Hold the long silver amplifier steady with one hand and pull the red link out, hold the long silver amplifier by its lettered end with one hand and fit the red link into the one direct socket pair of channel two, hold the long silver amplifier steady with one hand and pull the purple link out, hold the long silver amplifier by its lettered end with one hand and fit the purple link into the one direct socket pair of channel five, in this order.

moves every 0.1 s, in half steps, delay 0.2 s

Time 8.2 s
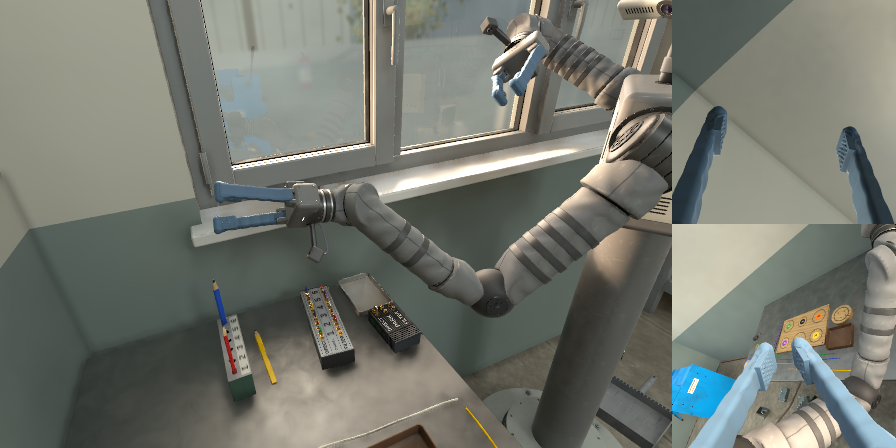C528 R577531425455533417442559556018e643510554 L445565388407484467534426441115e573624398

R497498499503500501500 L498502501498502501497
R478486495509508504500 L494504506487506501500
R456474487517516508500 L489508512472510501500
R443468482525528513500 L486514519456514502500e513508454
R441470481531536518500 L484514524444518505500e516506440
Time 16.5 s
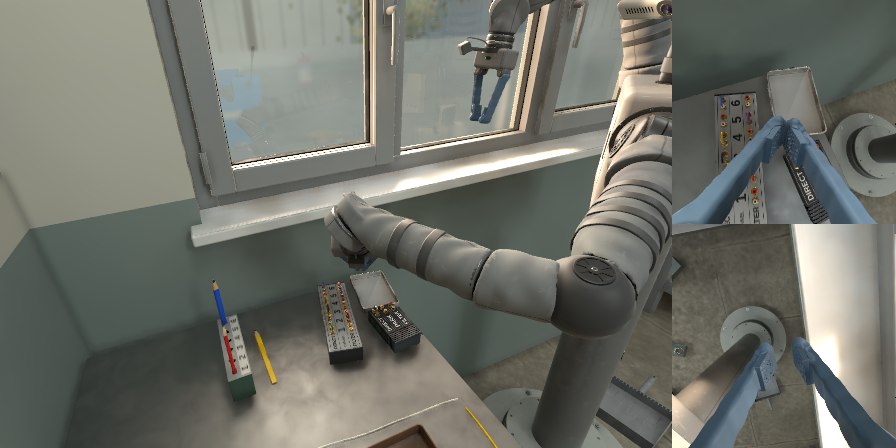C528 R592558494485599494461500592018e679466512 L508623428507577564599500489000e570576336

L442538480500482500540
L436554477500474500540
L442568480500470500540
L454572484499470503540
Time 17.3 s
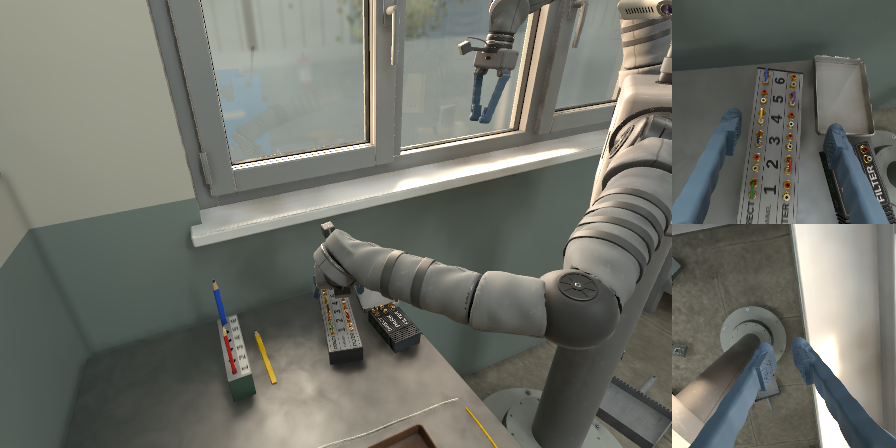C528 R592558494485599494461500592018e679466512 L493640422492576564599500512095e571584339

hold
hold
L499518506
L498538511
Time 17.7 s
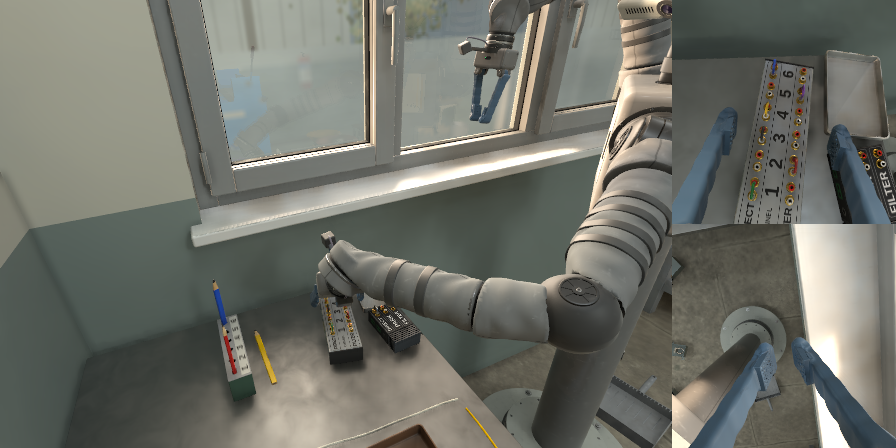C528 R592558494485599494461500592018e679466512 L493642422490576564599500515095e571585339

L497554514
L496558512
L498556508
L500550507
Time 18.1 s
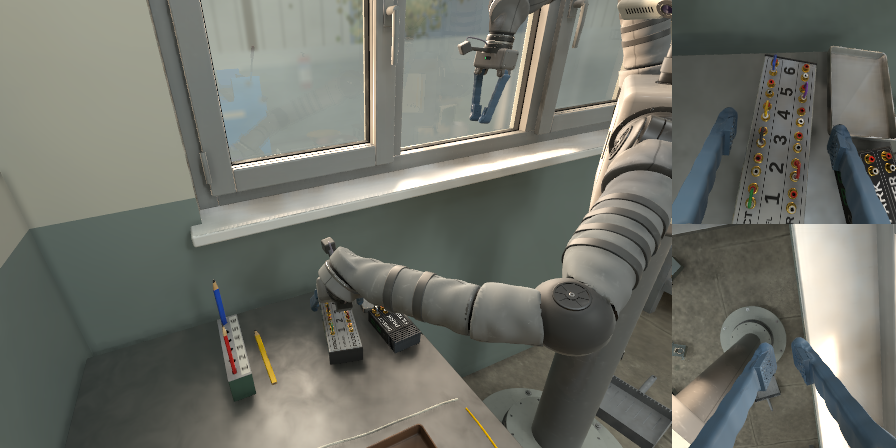C528 R592558494485599494461500592018e679466512 L492649424490576564599500515095e571590342

L499538503
L501528502
hold
L500506500
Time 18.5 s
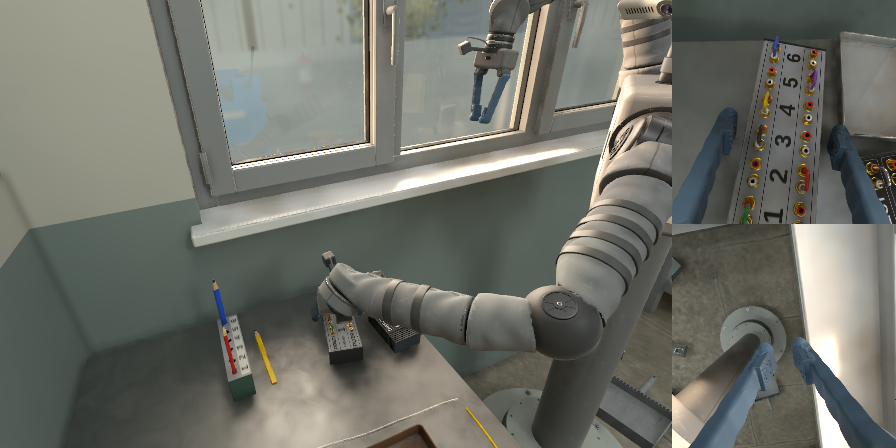C528 R592558494485599494461499592018e679466512 L492658425490576564599500515095e571594345

hold
L500500500500500500460
L500500500500500500460
L500500500500500500460
hold
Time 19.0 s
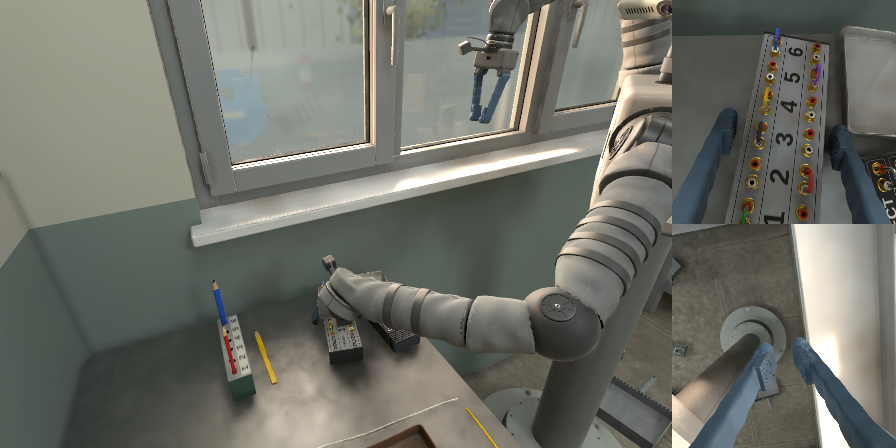C528 R592558494485599494461500592018e679466512 L492659425490576564599500515095e571595345

L500500500500500500460
L500500500500500500460
L500500500500500500490
L500500500500500500490
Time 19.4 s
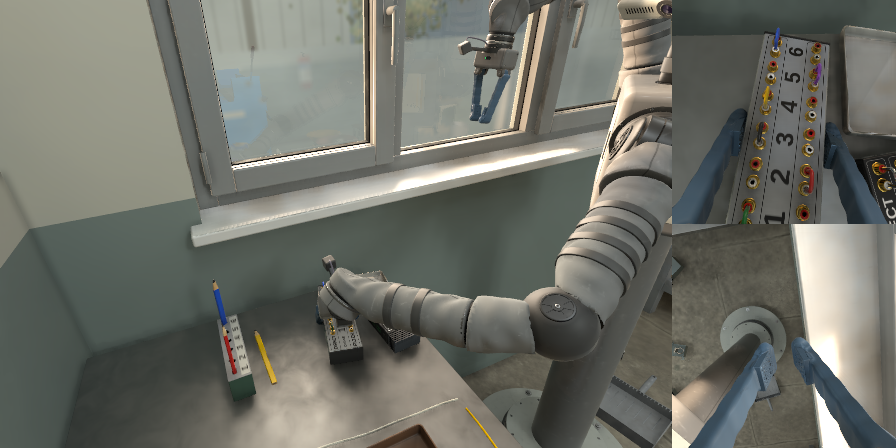C528 R592558494485599494461500592018e679466512 L492659425490576564599500515074e571595345

L500500500500500500490
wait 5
L500494500
L500488500
L500476500
L498466501
L498462501
L499460498e498488494
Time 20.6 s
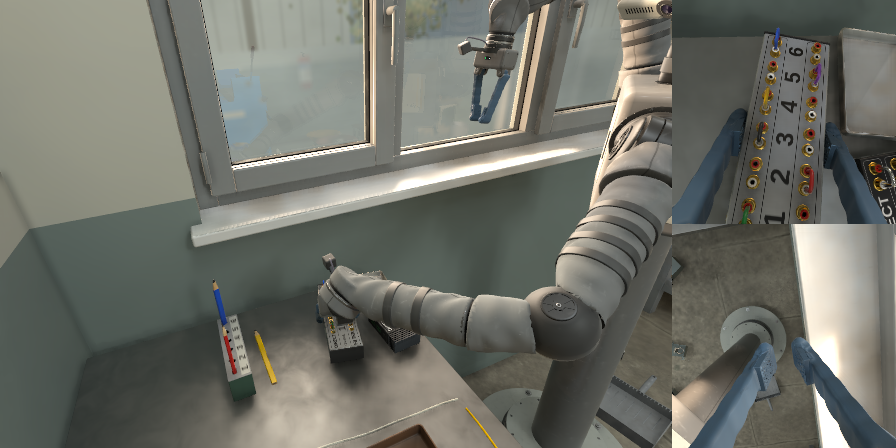C528 R592558494485599494461500592018e679466512 L492656425490577564599500515074e571593344

L502470499e500492496
hold
hold
hold
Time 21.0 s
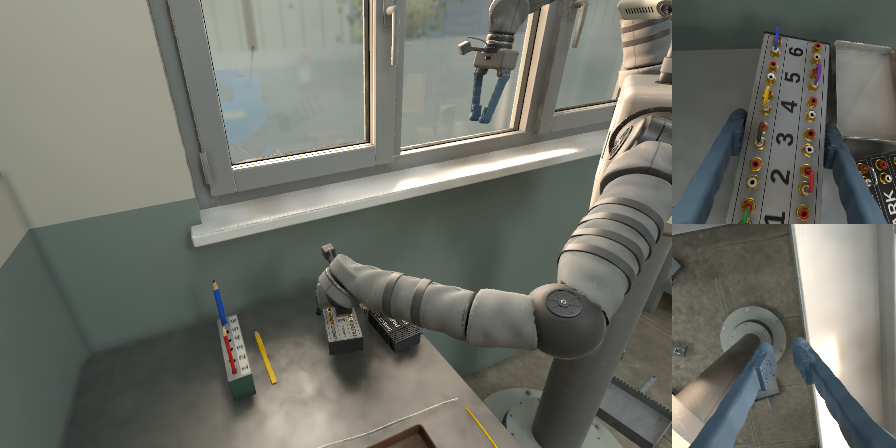C528 R592558494485599494461500592018e679466512 L492652425490577564599500515074e571592343

L509472499500502500500
L522446500500506500500
L542420506500516500500
L562410515500528500500
L576408523499534498500
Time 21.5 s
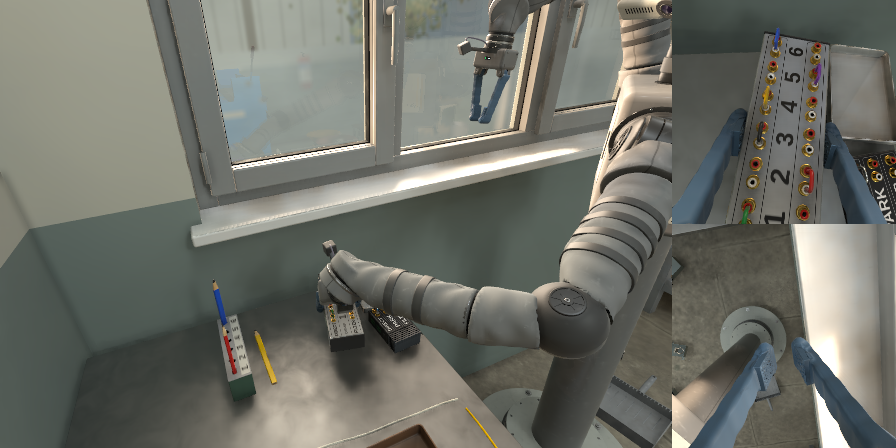C528 R592558494485599494461500592018e679466512 L495646425491576564599500513074e571587340

L585410529500538500500
L588414534500540500500
L590418538502540499500
L591420542501540497500
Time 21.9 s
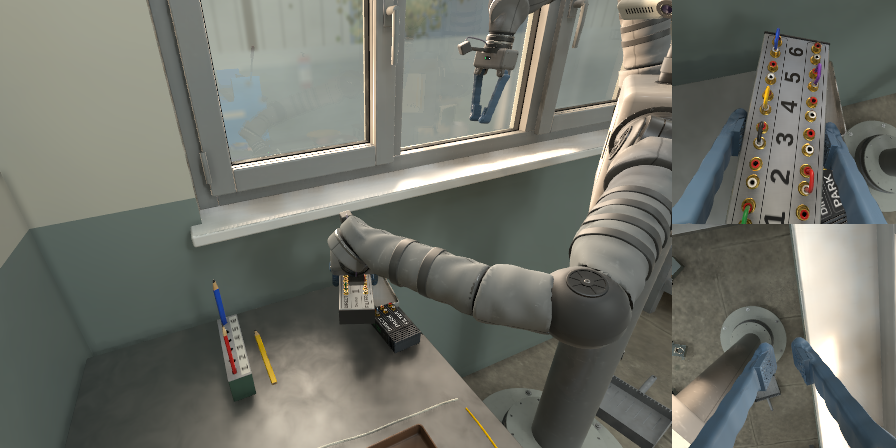C528 R592558494485599494461500592018e679466512 L508630430504577564600501493074e571578336

L591424546501542497500
L592426551500542500500
L591430554500542500500
L590432559500542500500
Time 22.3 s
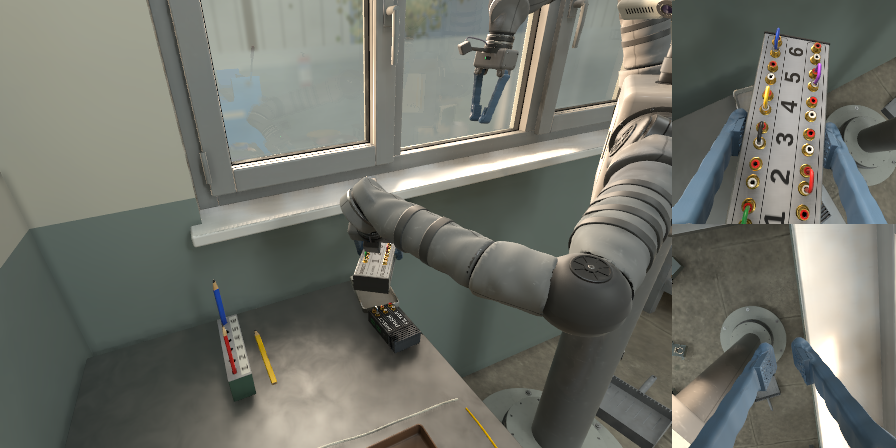C528 R592558494486599494461500592018e679466512 L524616438520577561595500468074e568576339

L587436563502544499500e456526566
L585438567502544499500e452526578
L586442571502544499500e448516585
L582444576500544500500e445492589
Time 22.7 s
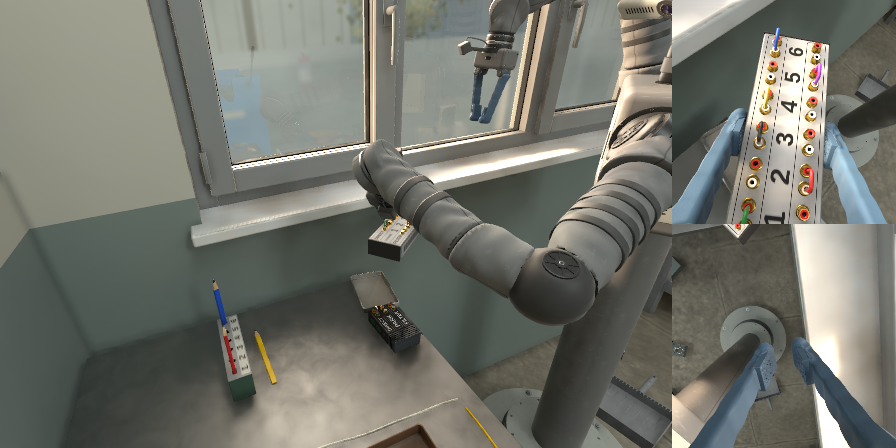C528 R592558494486599494461499592018e679466511 L541605448535577553583500445074e561579349

L580448582500544500500e443472593
L575452585500542500500e445462599
L571458590502540499500e450462608
L566464596502540499500e455460616
